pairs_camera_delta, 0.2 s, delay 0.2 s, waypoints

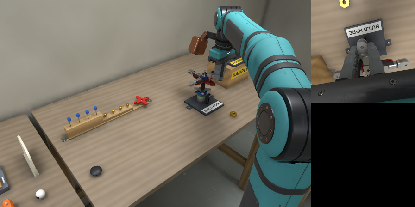R 252 -108 979, 0 82 57, -78 36 -52, 17. Camera 1499, 2 -81 -59

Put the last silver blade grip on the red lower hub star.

position x=+0 y=+6 z=+4 rotation rx=-0.6 ry=+0.5 rz=+0.1 grip=-17
